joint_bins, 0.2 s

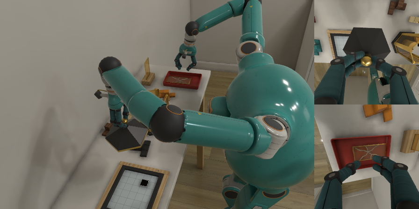R joints 88 119 -90 126 -85 62 -145, 334 -464 101, 21 -3 -98, 96 -15 21, 28, tips 0 -23 145, 12 22 147, -12 22 147. L joints 124 53 -93 81 -61 91 -50, 501 131 263, 0 -1 -100, -19 -98 1, 14, tips 0 18 144, 12 -12 146, -12 -15 146. Torso joints 478. Base. Camera 191 852 984, 18 -74 -65, -98 -15 -10

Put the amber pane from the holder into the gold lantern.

135 103 142 95 144 157 124 47 128 129 128 128 128 128 128 128 128 128 129 128 129 128 128 129 0 128 128 128 128 128 128 128 128 128 128 128 128 128
